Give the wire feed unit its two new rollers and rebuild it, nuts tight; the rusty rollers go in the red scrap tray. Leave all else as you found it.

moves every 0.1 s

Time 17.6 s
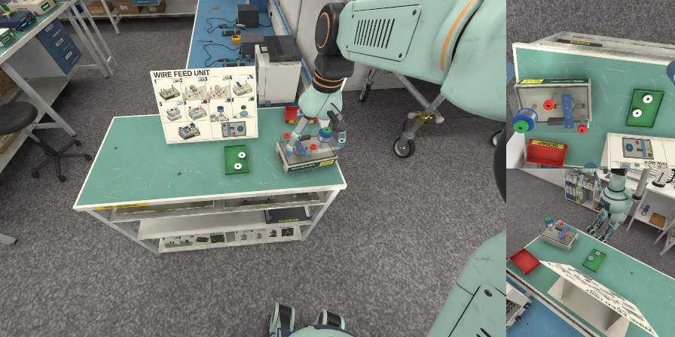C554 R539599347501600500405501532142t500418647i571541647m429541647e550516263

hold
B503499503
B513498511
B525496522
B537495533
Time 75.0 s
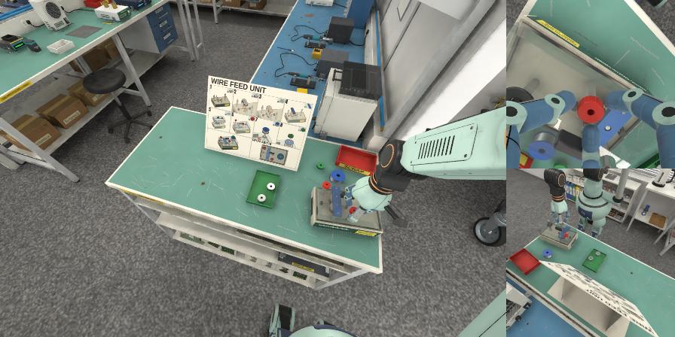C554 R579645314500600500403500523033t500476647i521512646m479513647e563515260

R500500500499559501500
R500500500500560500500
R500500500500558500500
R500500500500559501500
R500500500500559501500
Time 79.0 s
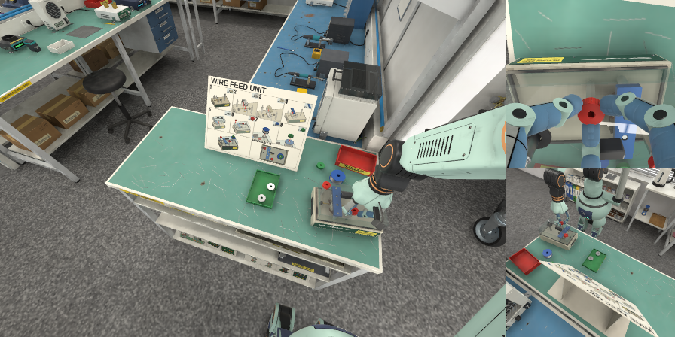C554 R579646314500600500419500558019t500483646i515510646m485509646e564516261

R500499500501442500500
R499500499501441500500
R499500499500440499500
R500499500500441499500
R500499500500445500500
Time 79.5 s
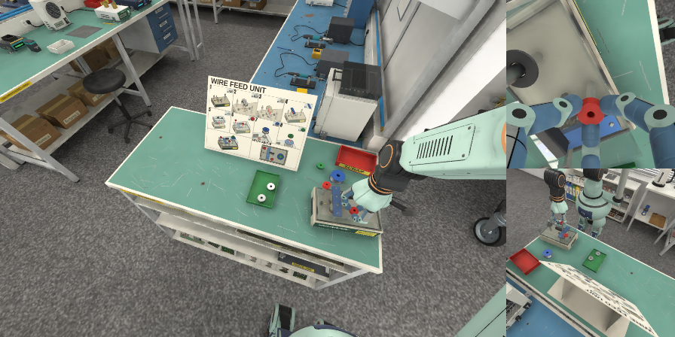C554 R579646314500600500412500453019t500483646i515510646m485509646e563516261

R500500499500450500500t500510495i489493494m513494493
R500499499500466500500t500503499i496498498m505498498
R500499499500488500500t500499500i501500500m499500500
R500498499500520500500t500497500i503502500m497502500
R500497500500546500500t500495500i504502500m496503500
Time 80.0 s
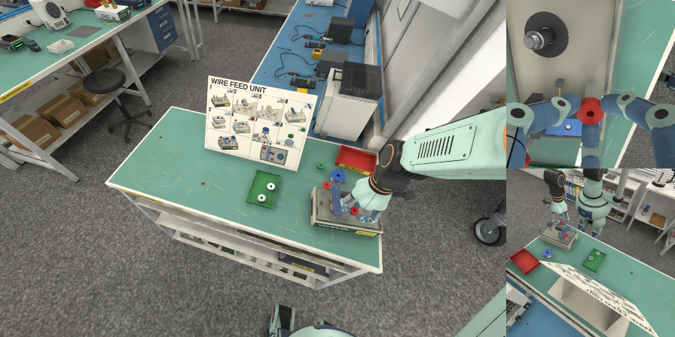C554 R579645314500600500434500425023t500480647i516510646m483510647e563516261

R500498500500557500500t500495499i505503500m495503499
R500500500500559500500t500496500i504501501m496502500
R500500500500558500500t500498500m498501500
R500500500500558501500
R500500500500558501500
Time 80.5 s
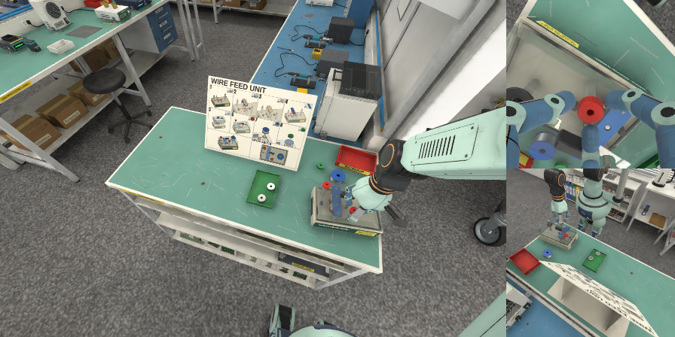C554 R579645314500600501403500524033t500475646i521512647m479512646e563515260

R500500500499558500500
R500500500499559500500
R500500500500559501500
R500500500500559501500
R500500500500559500500
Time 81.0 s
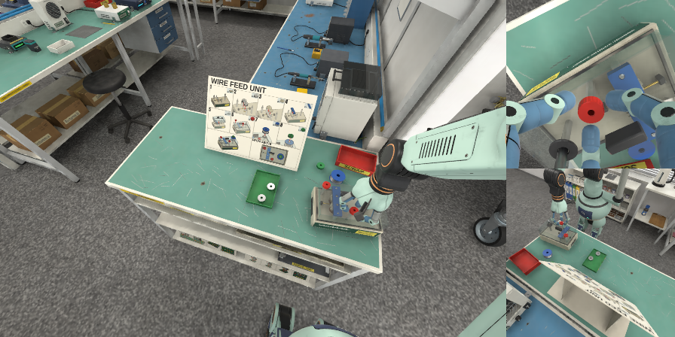C554 R579645314500600500479500598033t500475646i521512647m479512646e563515260

R500500500500558500500
R500500500500558500500
R500500500500558501500
R500500500500559501500
R500500500500559500500
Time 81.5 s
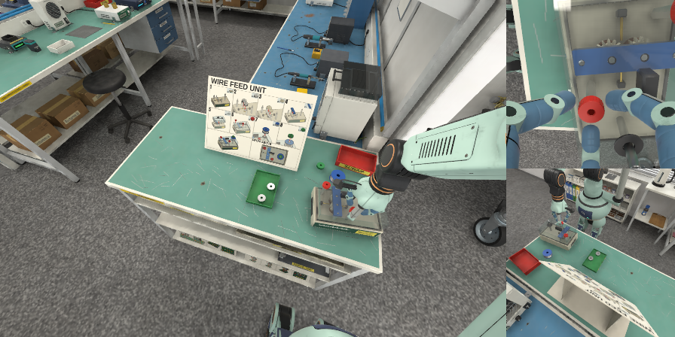C554 R579645314500600500579500562033t500475646i521512647m479512646e563515260

R500500500500558500500
R500500500500559501500
R500500500500559501500
R500501500500558500500
R500501500499560500500t500505500i495497500m504498500
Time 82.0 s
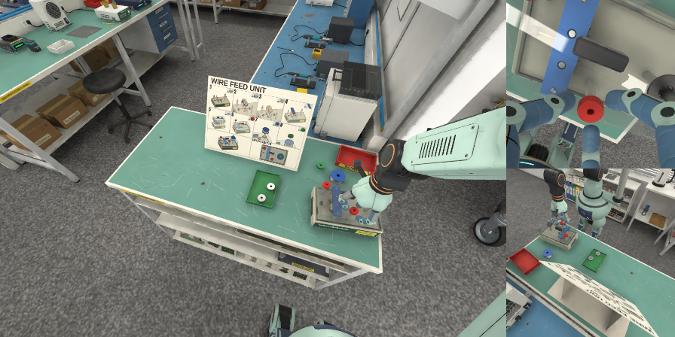C554 R579645314500600500591500458033t500475646i521512647m479512646e563515260

R500502500499559500500
R500502500500554500500i495497500m504497500
R500501500500534500500t500505500i495497500m504497500
R500500500t500505500i495497500m504497500
R500500500500502500500t500499500i499500499m504498500
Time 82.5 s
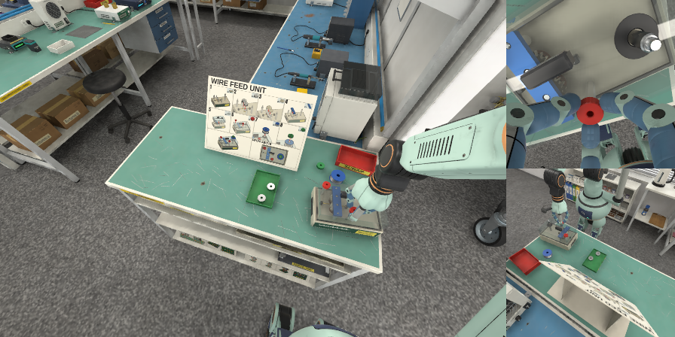C554 R579646314500600500537500407022t500481647i516509648m484509647e563516261

Rt500503498i494497497m504498498
R500500500500496500500t500508496i488494494m510494495
R500500500500475500500t500513494i484491491m513492492
R500500500500453500500t500510496i487493493m511494494
R500500500501443500500i487492493m512494494
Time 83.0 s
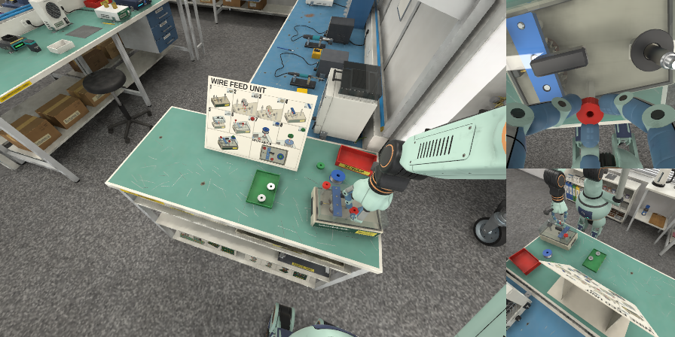C554 R579646314500600500567500426019t500482646i515509647m485508646e563516261

R499500500501440500500t500511495i486491492m513493493
R499499500500441500500t500512495i484490491m515492492
R500499500500442499500t500512494i483489490m516492491
R500500500500442500500
R500500499500441500500i484489490
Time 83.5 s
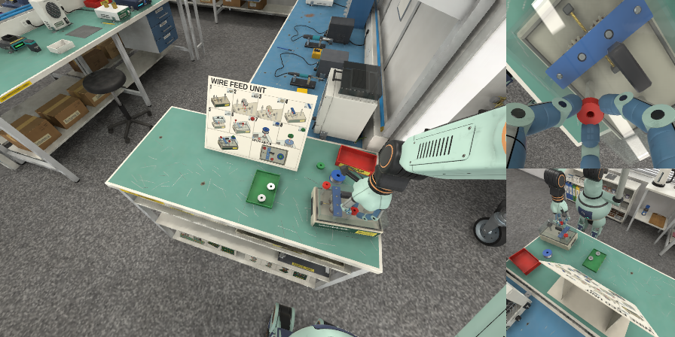C554 R579646314500600500596500527019t500483646i515509647m485509646e564516261

R500499499500440500500
R500499500500441500500
R500500500500442500500
R500499499501441500500
R500499499500441500500
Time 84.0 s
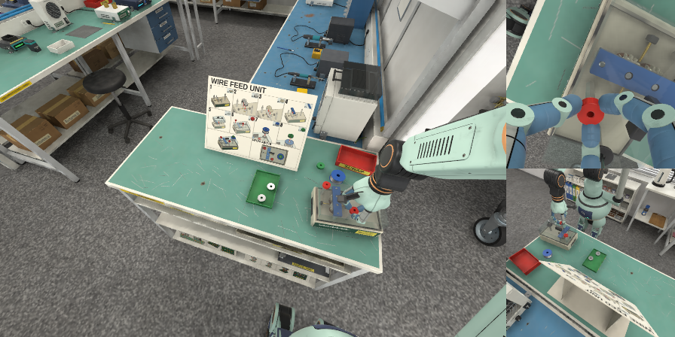C554 R579646314500600500517500599019t500483646i515508647m485509646e563516261

R500500500500441499500
R500499500500441499500
R500499499500441500500
R500500500500442500500
R500499500500441500500
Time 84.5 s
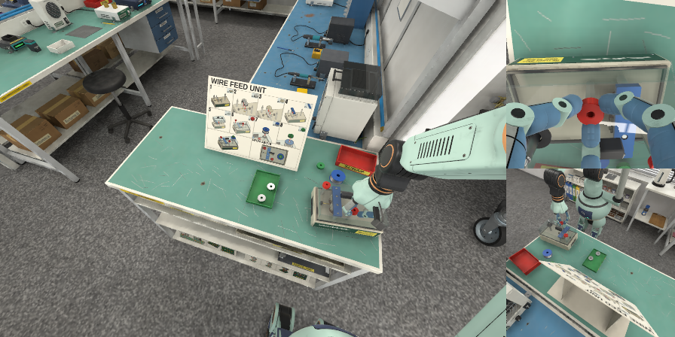C554 R579646314500600500419500559019t500483646i515508647m485509646e563516261

R500499499500441500500
R500500499501441500500
R500499500501441499500
R500499500500442499500
R500499500500445500500
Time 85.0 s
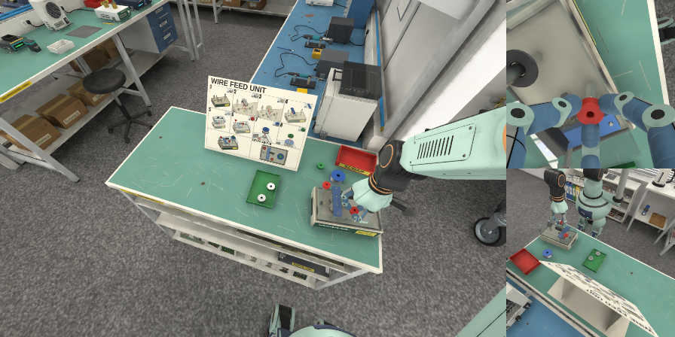C554 R579646314500600500412500453019t500482646i515508646m485509646e563516261

R500499500500450500500t500509496i488492493m512493493
R500499500500466500500t500503499i496497498m504498498
R500499500500488500500t500499500i501501500m499501500
R500498500500520500500t500497500i503502500m497502500
R500497500500546500500t500495500i504502500m496503500
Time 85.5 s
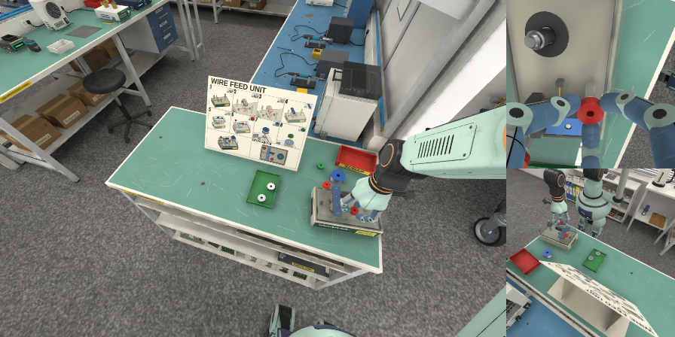C554 R579645314500600500434500425023t500480646i517509647m483510646e563516261

R500498500500557500500
R500500500500558500500t500498500i503502500m497501500
R500500500500558500500t500499500m498501500
R500500500500558500500
R500500500500559500500t500499500
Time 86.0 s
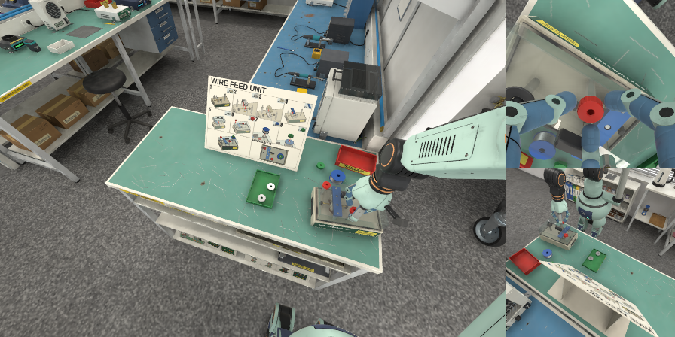C554 R579645314500600500403500524031t500476646i521512647m479512646e563515260

R500500500500559501500
R500500500500558501500
R500500500499558501500
R500500500499558500500
R500500500500558500500
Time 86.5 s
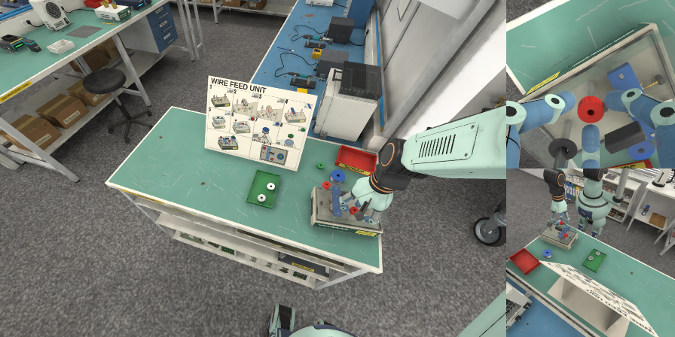C554 R579645314500600500468500595032t500476646i521512647m479512646e563515260

R500500500500559500500
R500500500500559501500
R500500500500559501500
R500500500500559500500
R500500500500558500500
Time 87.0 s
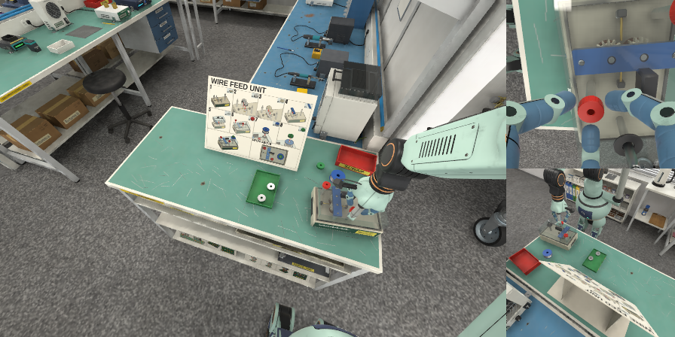C554 R579645314500600500578500562032t500476646i521512647m479512646e563515260

R500500500500559500500
R500500500500558500500
R500500500500558500500
R500501500500559501500
R500501500500559501500t500504500i495497500m504498500
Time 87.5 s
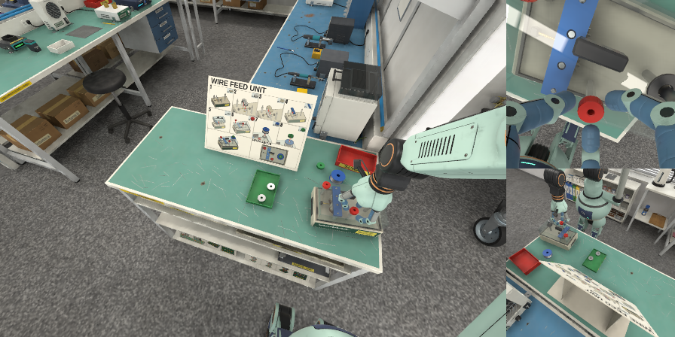C554 R579645314500600500590500457032t500476646i521512647m479512646e563515260

R500502500500558500500
R500502500500555500500t500504500m504498500
R500501500500534500500t500504500i495497499m504497500
R500500500500512500500t500504500i499500499m504497500
Rt500504500m504497500
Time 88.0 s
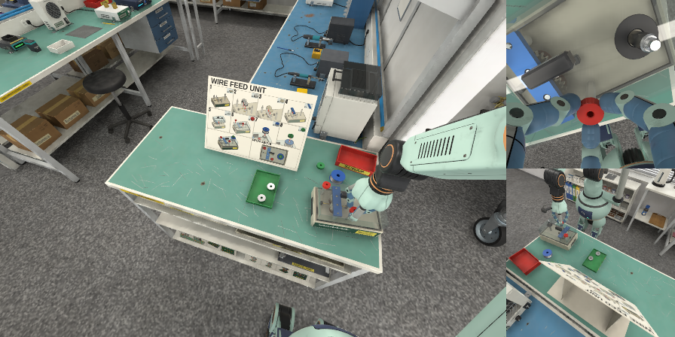C554 R579645314500600500537500407022t500481647i516509647m484510647e563516261

Rt500503498i493497497m505497497
R500500500500495500500t500507496i487493494m510494494
R500500500500475500500t500508496i486492494m511493494
R500500500500453500500i488493494
R500500500500443500500t500508496i488493494m512494494
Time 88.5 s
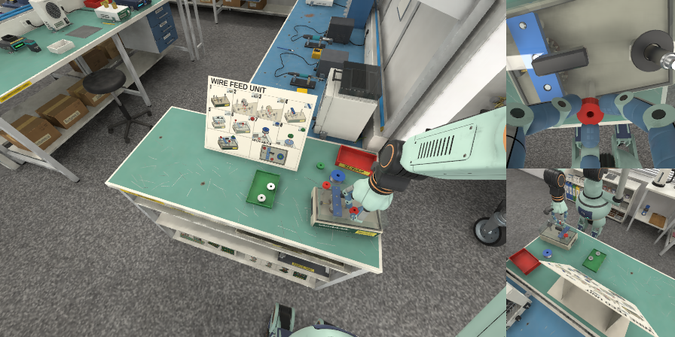C554 R579646314500600500568500427019t500482646i515509646m484508646e563516261

R500500500500442499500t500510496i487492493m514494493
R500500500500441499500t500511495i485491492m515493492
R500499499500440500500i485490491m516492491
R500499499500442500500m516492491
R500500500500442500500i484490491
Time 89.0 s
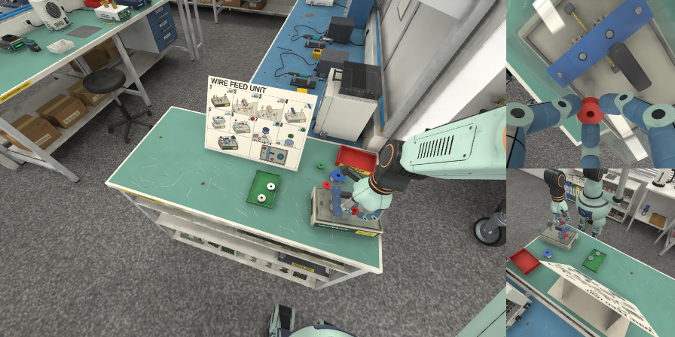C554 R579646314500600500596500528019t500482646i515508646m485509646e563516261

R500500500500442500500
R500499499500441500500
R500499499500442500500
R500500500500442500500
R500500500500441500500
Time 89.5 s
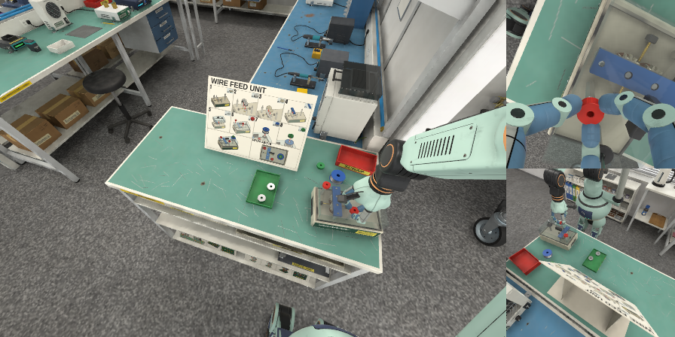C554 R579646314500600500517500598019t500482646i515508646m485509646e563516261

R500499499500441500500
R500499499500441499500
R500500499501442499500
R500500500500441500500
R500499500500441500500
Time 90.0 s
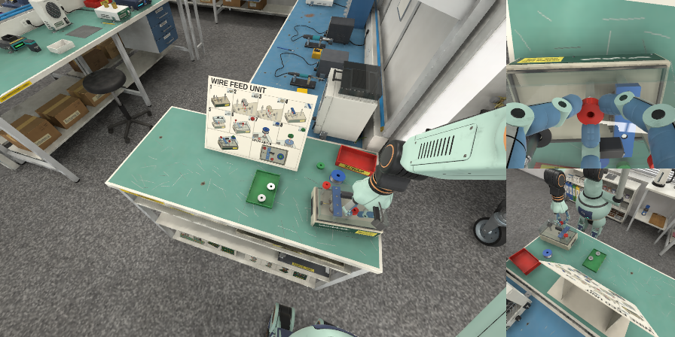C554 R579645314500600500419500558019t500482646i515508646m485509646e563516261

R500499500500442500500
R500500500500442499500
R500500500501441499500
R500499500501441500500
R500499500500444500500
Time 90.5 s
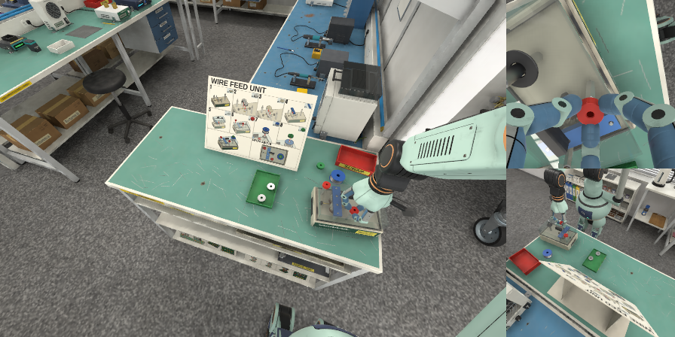C554 R579645314500600500411500454019t500482646i515508646m485509646e563516261

R500500500500449500500t500509496i489492494m512495494
R500499500500467500500t500503499i496497498m504498498
R500499500500489500500t500499500i501501500m499500500
R500498500500519500500t500497500i503502500m497501500
R500497500500545500500t500495500i504502500m496502500
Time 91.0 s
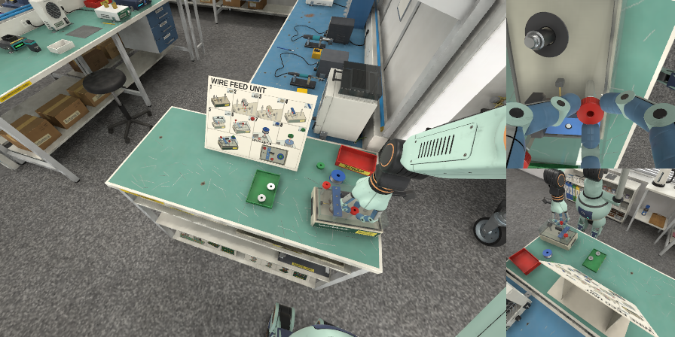C554 R579645314500600500434500425023t500480646i517509647m483510646e563516260

R500498500500555500500
R500500500500557500500t500498500i503502500
R500500500500558500500t500499500m498501500
R500500500500559500500
R500500500500557501500t500499500i501501500m499501500
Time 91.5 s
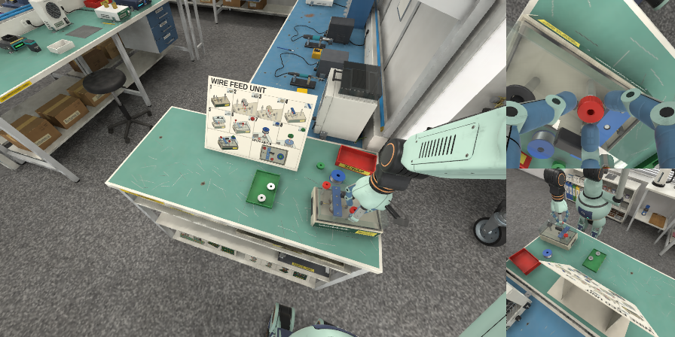C554 R579644314500600500402500522031t500477646i521511647m480511646e563515260

R500500500500559501500
R500500500499559500500
R500500500499557500500
R500500500500557501500
R500500500500558501500
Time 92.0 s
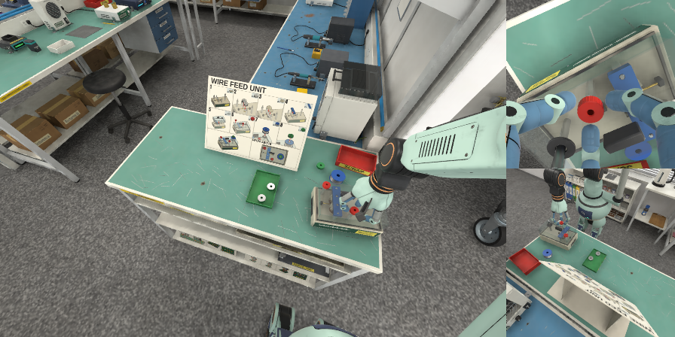C554 R579644314500600500475500597032t500476646i521512647m479512646e563515260

R500500500500558500500
R500500500500558500500
R500500500500558500500
R500500500500558500500
R500500500500559501500
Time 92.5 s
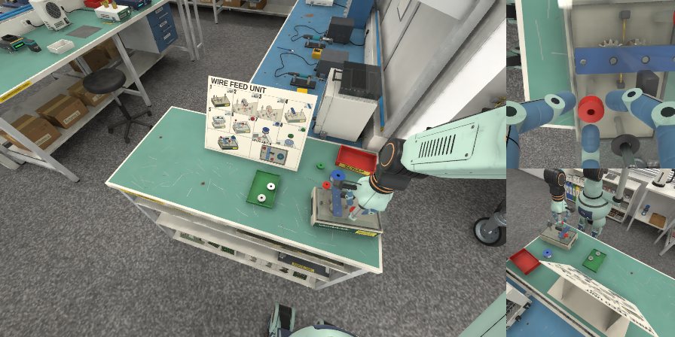C554 R579645314500600500575500566032t500476646i521512647m479512646e563515260

R500500500500558501500
R500500500500557500500
R500500500500558500500
R500500500500558500500
R500500500500557500500
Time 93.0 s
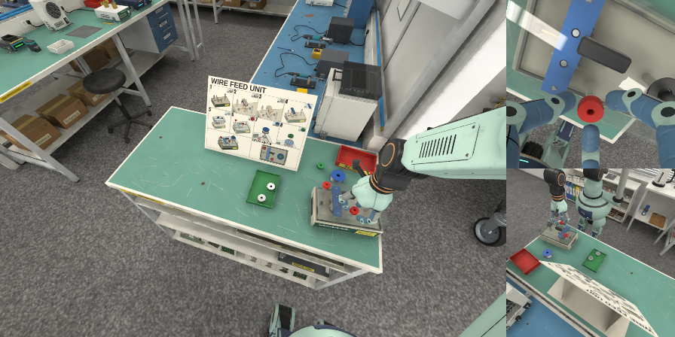C554 R579645314500600500593500463032t500476646i521512647m479512646e563515260

R500501500500558501500
R500501500500558501500t500504500i496498500m504498500
R500502500499557500500
R500502500499555500500t500504500i496498500m504498500
R500501500500534500500t500504500i496497500m504498500
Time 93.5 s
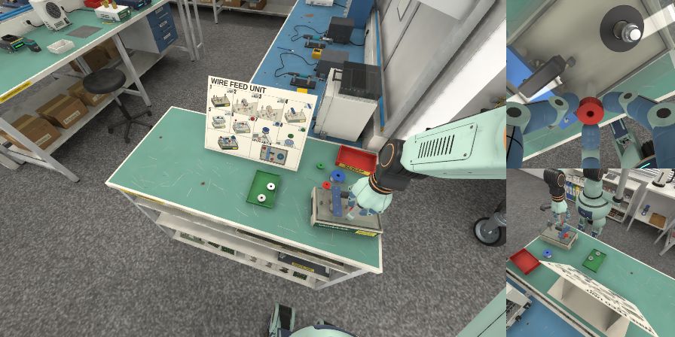C554 R579645314500600500510500401025t500480646i518510647m483510646e563516261

R500500500500511500500t500504500i496497500m504498500
Rt500502500i496497500m504497500
Rt500502499i497498498m503498498
R500500500500496500500t500507497i490495495m509494495
R500500500500476500500t500512494i485492491m515491491
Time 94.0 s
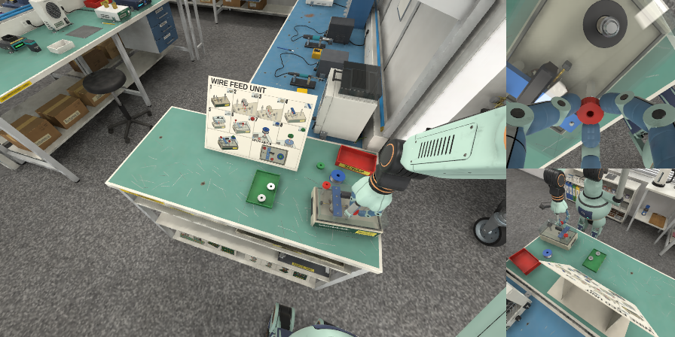C554 R579645314500600500503500400021t500481647i516509647m484509647e563516261

R500500500500454500500t500513494i484491491m516491491
R500500500501443500500
R500500500501441500500
R500499500500442499500i485490491
R500499500500442499500
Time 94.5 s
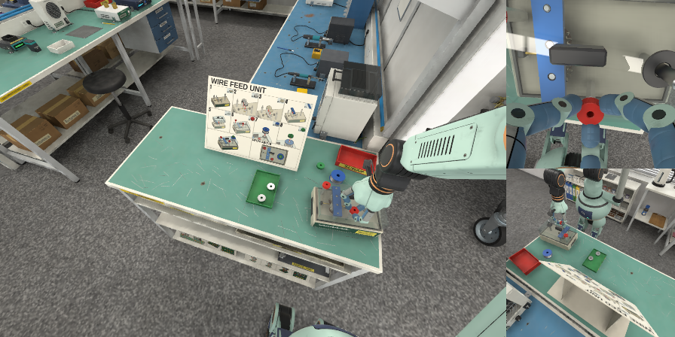C554 R579645314500600500585500448019t500482646i515509646m485509646e563516261

R500500500500442500500
R500500499500443500500
R500499500500442500500
R500499500500442500500
R500500500500442500500
